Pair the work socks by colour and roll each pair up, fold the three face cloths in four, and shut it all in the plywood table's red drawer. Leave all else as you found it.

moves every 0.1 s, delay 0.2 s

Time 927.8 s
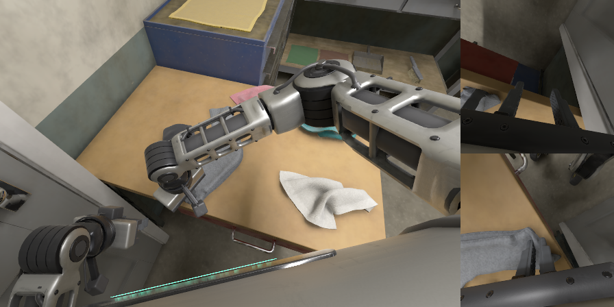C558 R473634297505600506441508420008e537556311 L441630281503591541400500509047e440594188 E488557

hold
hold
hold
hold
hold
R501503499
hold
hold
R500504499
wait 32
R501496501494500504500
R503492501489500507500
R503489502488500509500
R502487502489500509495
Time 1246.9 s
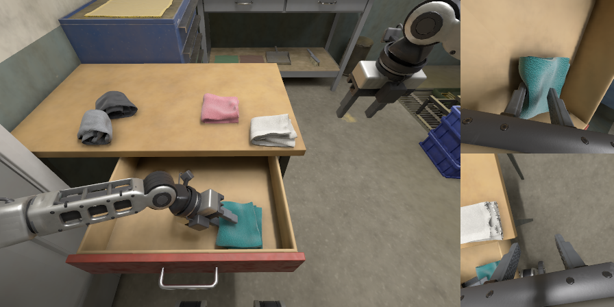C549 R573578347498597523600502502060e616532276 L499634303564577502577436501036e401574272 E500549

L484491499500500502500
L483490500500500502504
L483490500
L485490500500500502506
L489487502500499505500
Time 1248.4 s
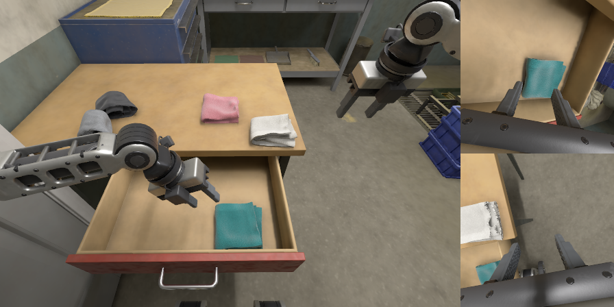C549 R573578347498597523600502502060e616532276 L486611307541591505591459502050e396560279 E500549

hold
L510509498499500506503
L519518495498500512505
L524521493499500514500
L523520493499500514500
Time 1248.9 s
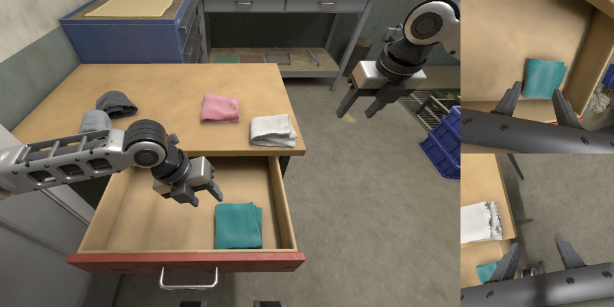C549 R573578347498597523600502502060e616532276 L489612307535594504594465502055e399560281 E500549

L523519493498500514500
L523519493498500514505
L523519493499500514500
L521519493499501513500
L513519496
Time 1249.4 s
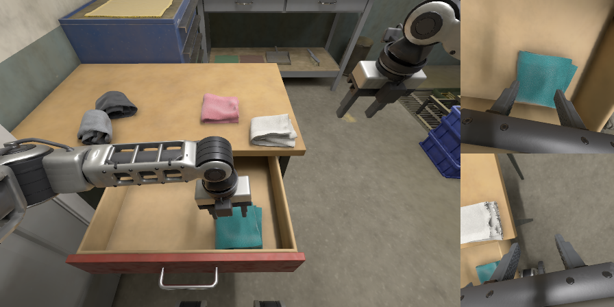C549 R573578347498597523600502502060e616532276 L501623303509600501600491503060e422565293 E500549

L504519499500500502500
L499519500
L500518499
L500511500
hold
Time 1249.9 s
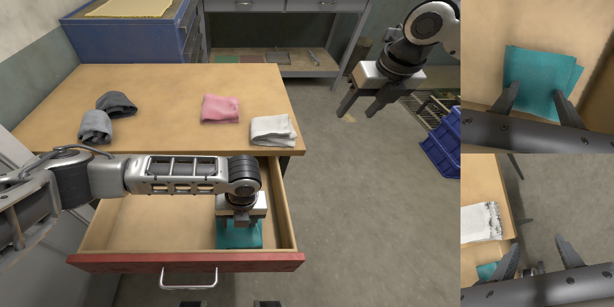C549 R573578347498597523600502502060e616532276 L505634302500600500600500502060e435569294 E500549

L500500500
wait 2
L500501500
L500502500
L500502500
L500502500
hold
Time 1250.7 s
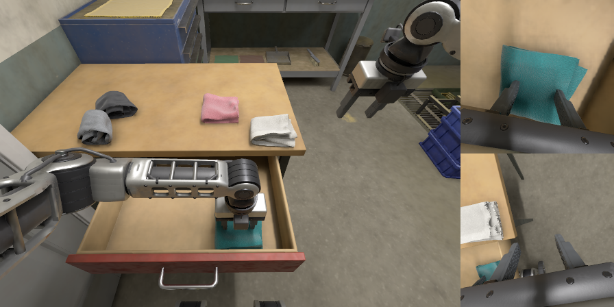C549 R573578347498597523600502502060e616532276 L506636302500600500600500502061e435570293 E500549

hold
hold
L500501506502500500500
L501501516505500500500
L502501523507500500500
L503500525508500500500
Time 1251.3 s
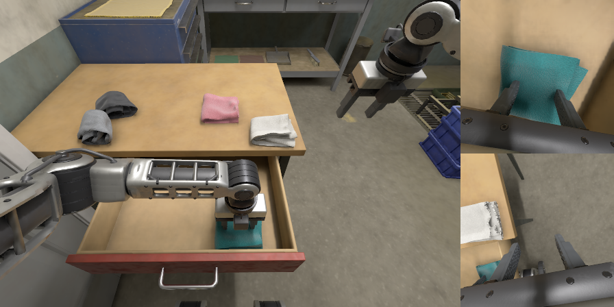C549 R573578347498597523600502502060e616532276 L506636302500600501600500502060e435570293 E500549

L503499526508500501500
L502499525508500501500
L502499524508500500500
L502498522507500500500
L502498521506500500500
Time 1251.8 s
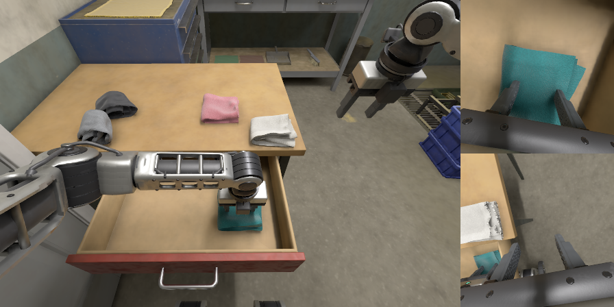C549 R573578347498597523600502502060e616532276 L507636315499599515600501502060e438568295 E500549

L502498521506500500500
L502497521506501500500
L502497521506500500500
L502499521506500500500
L503500521506500500500
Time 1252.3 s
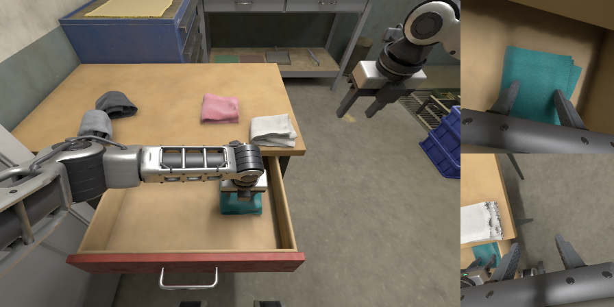C549 R573578347498597523600502502060e616532276 L508635327499597526600501502060e440566296 E500549

L502500516505500500500
L501500508
hold
hold
hold
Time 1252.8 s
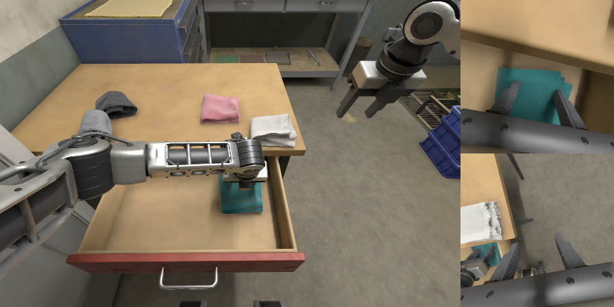C549 R573578347498597523600502502060e616532276 L509634336499594534600501502060e442565297 E500549

L500485495
L499470491500500499500
L494465491500500498500
L488468492500500498500
L486469493501500498500
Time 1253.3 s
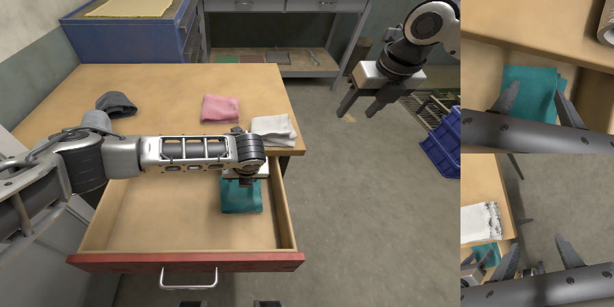C549 R573578347498597523600502502060e616532276 L508626334500594535600499502060e440563298 E500549

L486469494501500498500
L486470493501500498500
L486469493501500498500
L486469493501500498500
L487472494501499498500
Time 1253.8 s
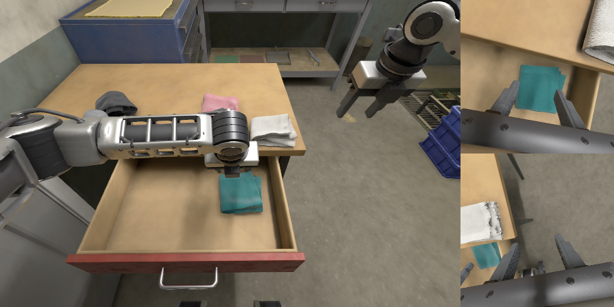C549 R573578347498597523600502502060e616532276 L501609330504593537600495502060e429556299 E500549

L492483497
L497494499
hold
hold
L511496513497502499500
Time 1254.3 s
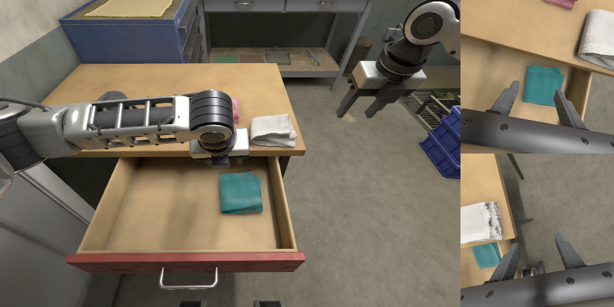C549 R573578347498597523600502502060e616532276 L496599328506592538600493503060e422552298 E500549

L521491527494504499500
L525488532493504499500
L525487531494504499500
L525487531494504498500
L524489532494504498500
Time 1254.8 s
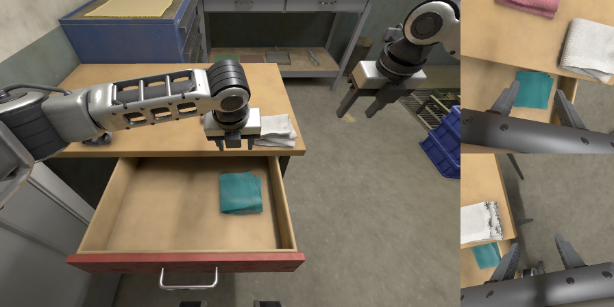C549 R573578347498597523600502502060e616532276 L505596338508595529600492498060e429549301 E500549

L521496532494504498500
L518502532494504499500
L515505530495503499500
L514505527496503499500
L511504521497503499500
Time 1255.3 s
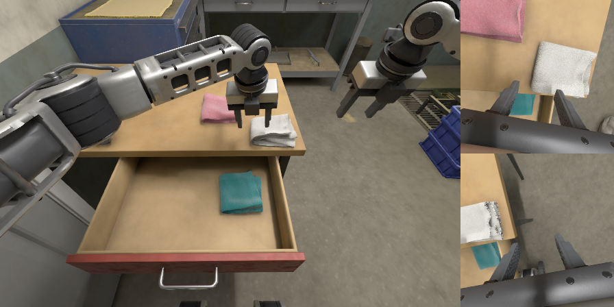C549 R573578347498597523600502502060e616532276 L516593355513598517599488492060e449544304 E500549

L505502511
L501501504500500500500
hold
hold
L499508500500499500500
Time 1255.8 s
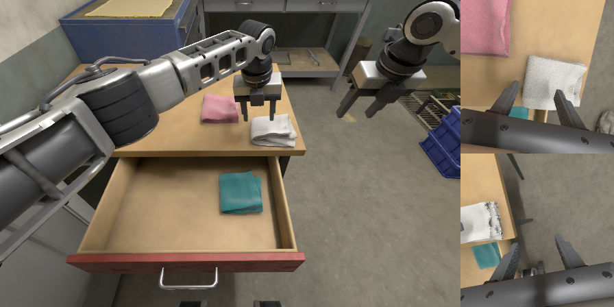C549 R573578347498597523600502502060e616532276 L520594362514598512599487490060e464541302 E500549

L499516500500498499500
L500520500
L500519500500498500500
L500518499
L500518499501498500500
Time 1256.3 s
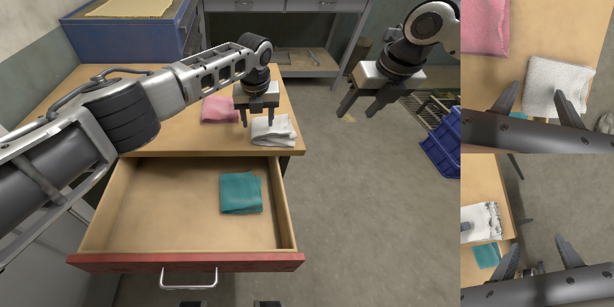C549 R573578347498597523600502502060e616532276 L520601362515598512599486491060e464544302 E500549

L500511500
hold
hold
hold
L501503500499500500490
L503504500499500499500
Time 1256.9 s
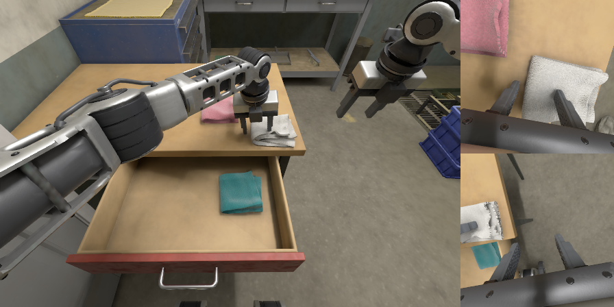C549 R573578347498597523600502502060e616532276 L520606362515598514599486494060e464547301 E500549

L504504500499500498487
L505503500499500496500
L504503500499500495490
L506503499500500494500
L505503499499500493490
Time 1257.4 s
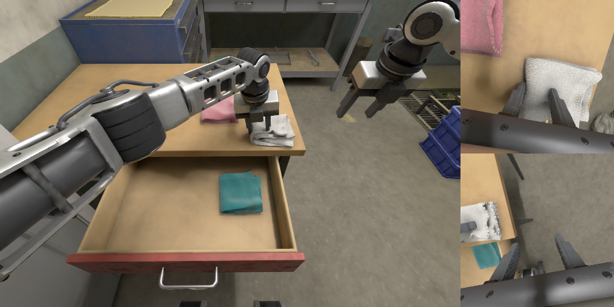C549 R573578347498597523600502502060e616532276 L522606362519597512598481494040e465548301 E500549

L506503499499500492500
L504503499499500493490
L503502499499500496490
L502503499500500499492
L501503499500500500492
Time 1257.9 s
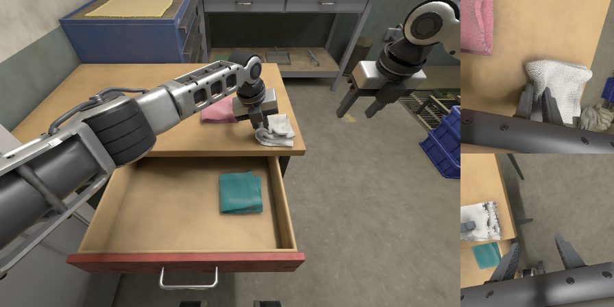C549 R573578347498597523600502502060e616532276 L524606362532594512595469494016e460551301 E500549

L500504499500500500494
L500504500500500500494
L500504500499501501494
hold
L500504499500500500500
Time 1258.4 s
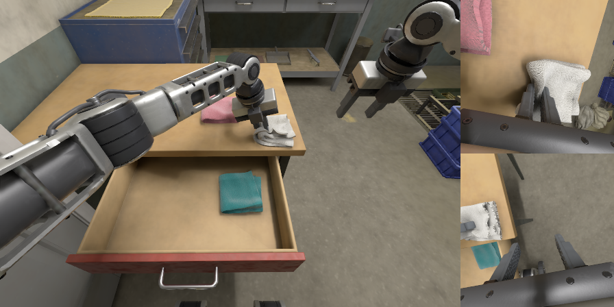C549 R573578347498597523600502502060e616532276 L525606362533593512594467494012e459551301 E500549

hold
hold
hold
L503492499500500503500
L505483498500500506500
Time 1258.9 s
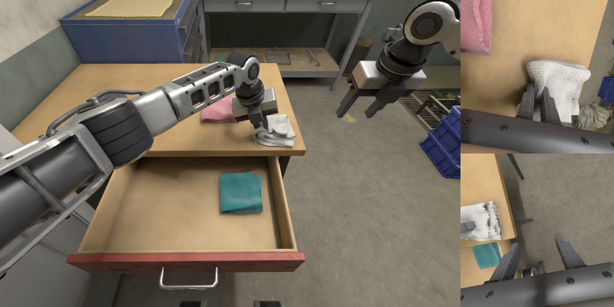C549 R573578347498597523600502502060e616532276 L525606362534593512594467494012e459551301 E500549

L507477497500501508500
L506475497500501507500
L502473495500500506500
L498472493500499505500
L497471492501499505500
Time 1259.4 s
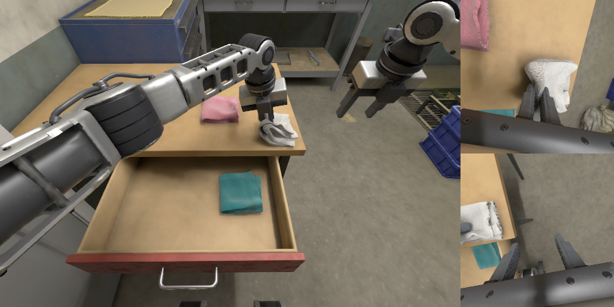C549 R573578347498597523600502502060e616532276 L527598361526596512597475494011e465544301 E500549

L496471492500499505500
L496471492500498505500
L496473490500498504500
L496484484499499503500
L495495478498499501500e482500504
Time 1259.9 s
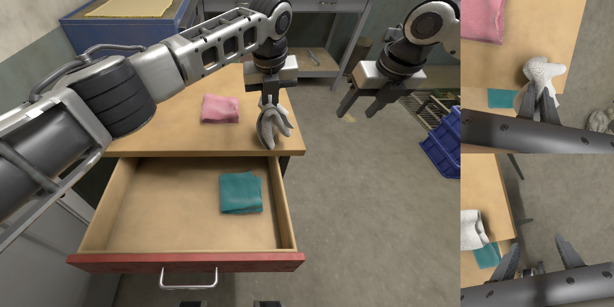C549 R573578347498597523600502502060e616532276 L525581357516598513599485496010e463537303 E500549

L494500475497499501500e481505503
L494500474e482506502
L495500473497499500500
L494501473497499500500
L494501474497499500500
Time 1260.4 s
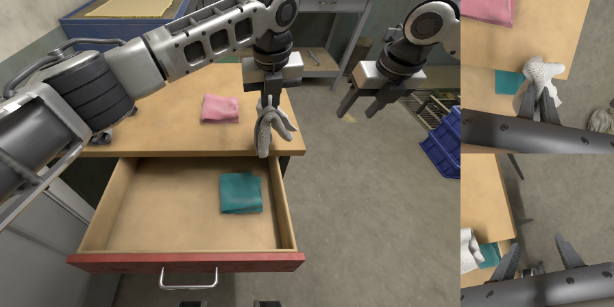C549 R573578347498597523600502502060e616532276 L523577346513599511599487498010e455538304 E500549

L495500476
L497500485498500501500
hold
hold
hold
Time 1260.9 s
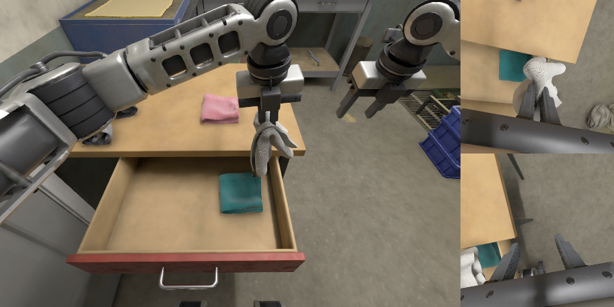C549 R573578347498597523600502502060e616532276 L520577333513599507599487500010e448541305 E500549

hold
hold
hold
hold
hold
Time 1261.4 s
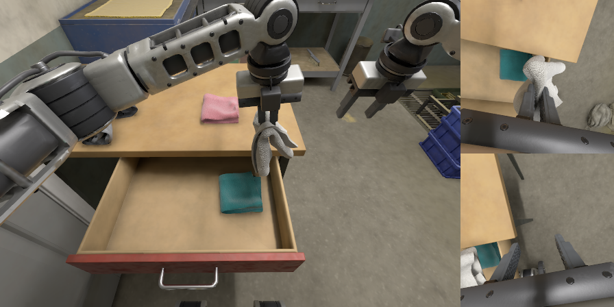C549 R573578347498597523600502502060e616532276 L520577333513599506599487500010e448541305 E500549

hold
hold
hold
hold
hold
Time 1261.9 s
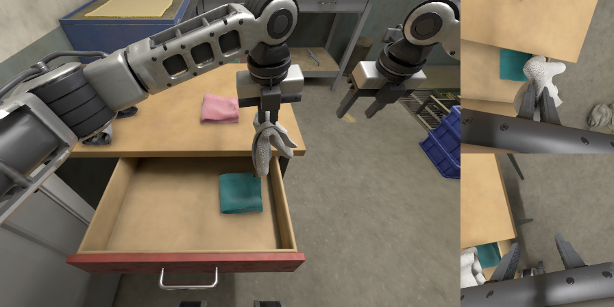C549 R573578347498597523600502502060e616532276 L520577333513599506599487500010e448541305 E500549

hold
hold
hold
hold
hold
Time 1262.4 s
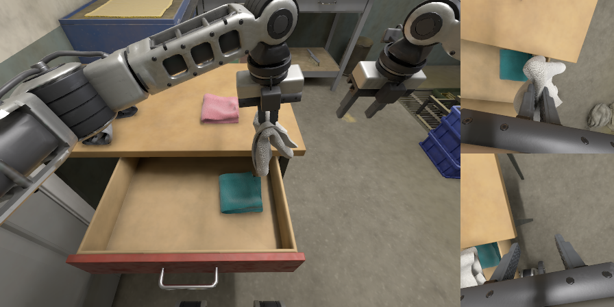C549 R573578347498597523600502502060e616532276 L520577333513599506599487500010e448541305 E500549

hold
R500500500500501501500 L500499500500499500500
R498498500501506504500 L498493502500499498500
R496495501503512507497 L497486505501499496500
R495494500503515508500 L496482506501500495500
R495494500503515508500 L496482506501500496500
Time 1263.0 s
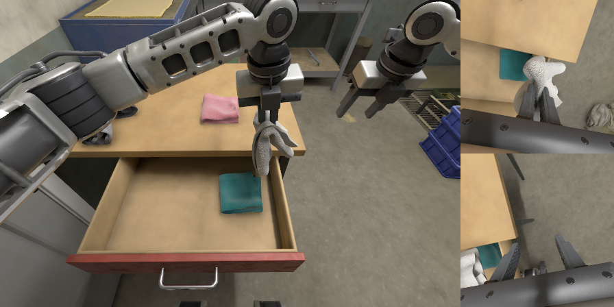C549 R573578347496597523600504499060e616532275 L520576333514599506599486500010e447541305 E500549

R495494501503515509500 L496482507501499496500
R495494501504515509496 L496482507501499495500
R495494501504515509500 L497482506501499495500
R495494501503515508500 L497482506501499495500
R496494501503515508500 L496482506501499495500
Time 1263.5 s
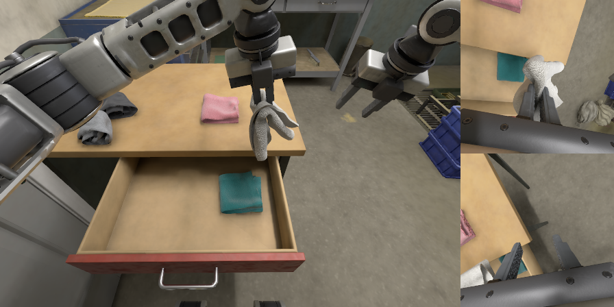C549 R570575347489594532594521472053e619533272 L518567337523597509597477501010e443538305 E500549

R496494501503515509496 L496482506501499495500
R496494501503515509500 L496482506501500495500
R496494501504515509500 L496482506501500495500
R496494501504515508500 L496482507500499495500
R496493501503515508497 L497482506500499495500
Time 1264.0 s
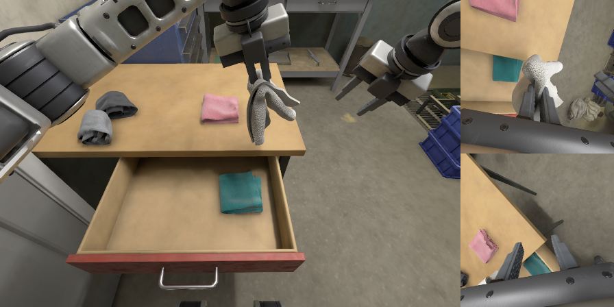C549 R568571348484590541578537449049e620533269 L516557340531594511595469501010e440535305 E500549

R496493502503515509500 L497482506501500495500
R496494502503515509500 L496482506501500494500
R496494501503515508500 L496482506501499494500
R496493501503515508496 L496482507501499495500
R497493501504515509500 L496482507501499495500
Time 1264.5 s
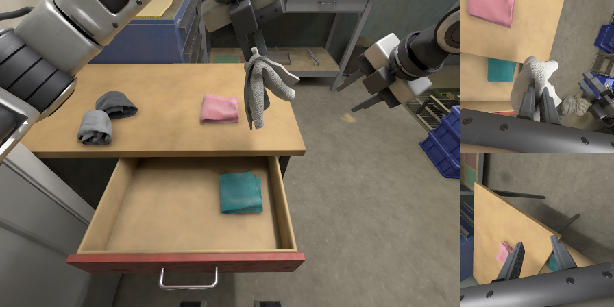C549 R566568349483584551553552433046e622534267 L514547344539591512592460502010e438532305 E500549

R497494501504515509500 L496482506501499495500
R497494501503515509500e500497500 L496482506501499495500
R497494501503514508500 L497483506501500495500
R498496500502509505500 L498490504
hold
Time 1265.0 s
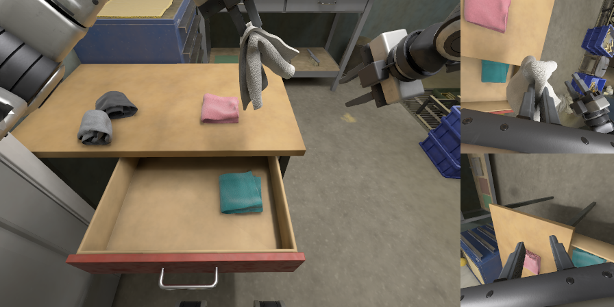C549 R564564349486578561523562425042e622533266 L512537347547587515588452503010e436529305 E500549

hold
hold
L500500500500500499500
hold
hold
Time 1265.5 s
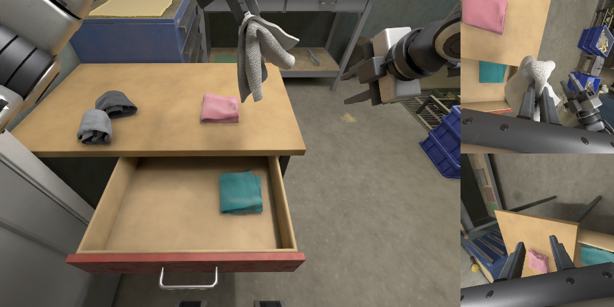C549 R564563349487577563515564425042e622533266 L511534348549586515587450502010e436528305 E500549

hold
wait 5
R493492495501497506497
R487484491502493513495
R486480489502492515500
R485480490502492515500
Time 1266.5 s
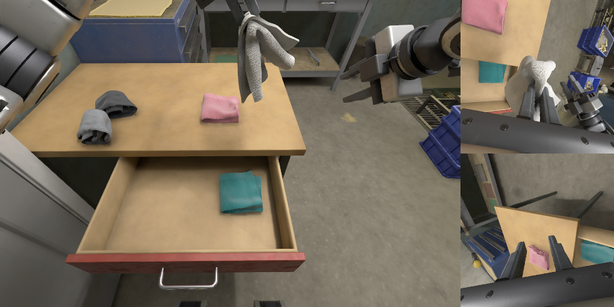C549 R561561348481575563513566426037e623533265 L511534348549586515586450502010e436528305 E500549

R484481490502492515500
R485480489502492516497
R486479489502492516500
R486480489502492516500
R486480489502492515500
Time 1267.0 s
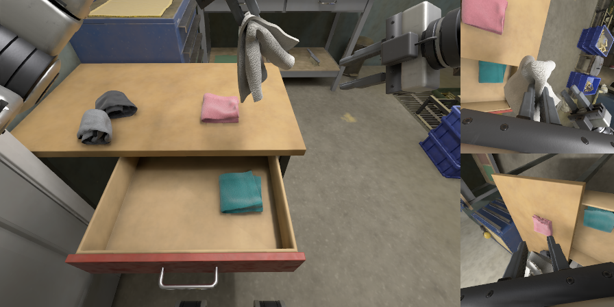C549 R554551343454564561505571430034e626532257 L511534348549586515586450502010e436528305 E500549

R486479489502492515496
R486479489502492515500
R486480490502492515500
R482485498502492516500
R478490507502492516496
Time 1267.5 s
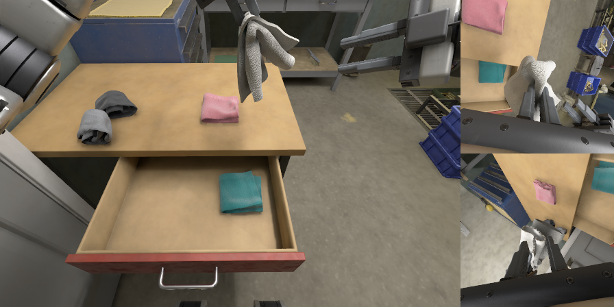C549 R546539336428543554494573432030e628532251 L511534348549586515586450502010e436528305 E500549

R477494511502492515500
R479494511502493514500e492511520
R487496507501496509500
hold
hold
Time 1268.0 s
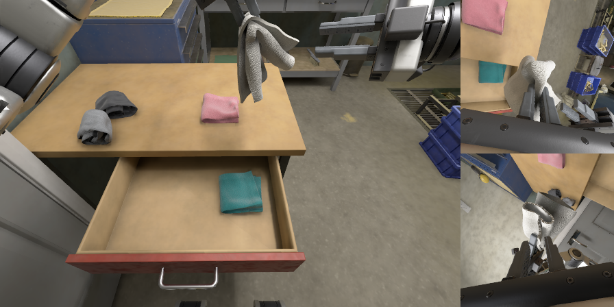C549 R535534339412520544483572433026e625538258 L511535348549586515586450502010e436528305 E500549

hold
hold
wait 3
R494504503500499500494
R488507506500499500493
R485507507500500500500
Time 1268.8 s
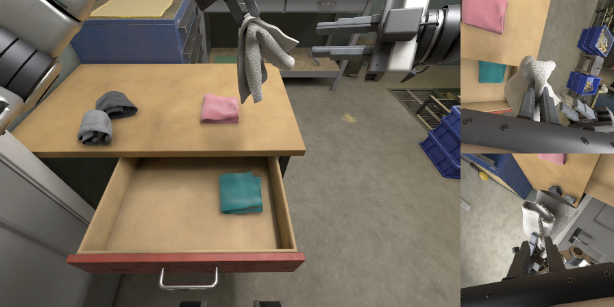C549 R535534340412519544482572433026e625538259 L511535348549586515587450502010e436528305 E500549

R486504507
R486503507
R487503507
R492501504
hold
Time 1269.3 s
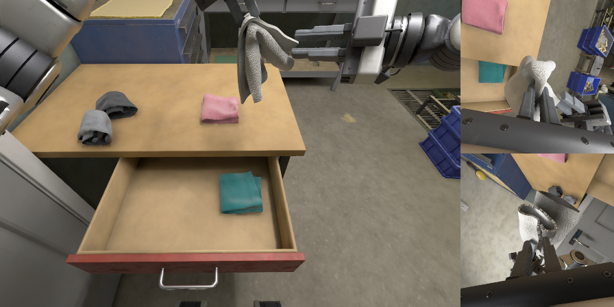C549 R527537343412519543483572433019e622540265 L511535348549586515587450502010e436528305 E500549

R500500500
R500500500500500500481
hold
hold
hold
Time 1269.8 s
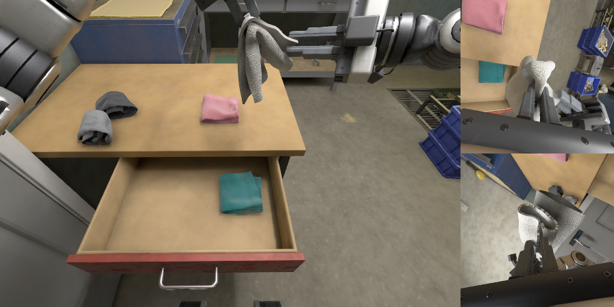C549 R525537344412519543483572433003e621541267 L511535348549586515587450502010e436528305 E500549

hold
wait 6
L500500500500500500534
hold
hold
hold
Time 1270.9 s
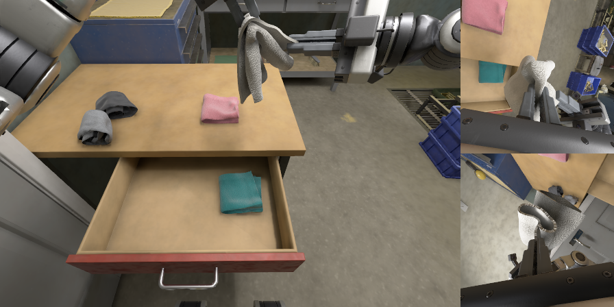C549 R526537344412519543483572433002e621541267 L511535348549586515587450502022e436528305 E500549

hold
R500500500
R501499500 L499499500500500500504
R507493500499502497500 L491497501
R514486499497503494500 L482494502500500500507
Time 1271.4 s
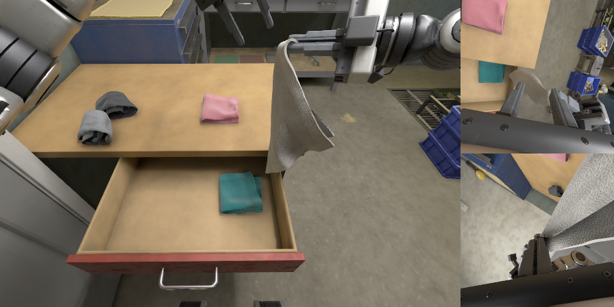C549 R526538344412519543483572433002e621541267 L511535348549586515587450502044e436528305 E500549

R516482498496503493500 L477493502
R516483499496503493500 L476493502500500500504
R516483499497503492500 L477494502
R516483499497503492500 L478496503e484497496
R515485497496503491500 L481506508502500503500
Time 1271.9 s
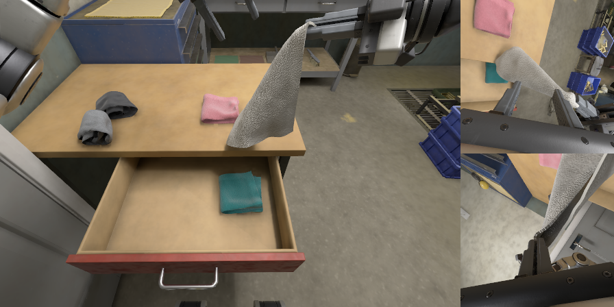C549 R532531344416529546486571430002e623534265 L502532349549586515586450502055e430528304 E500549

R512487495495504490500e500484499 L484517514503499506500
R511489494495505490500 L486523517503498507500
R512489493495505490500 L486523517503498507503
R512489493495504490500 L486523516503499507500
R511488494495504490500 L486523517504499507503
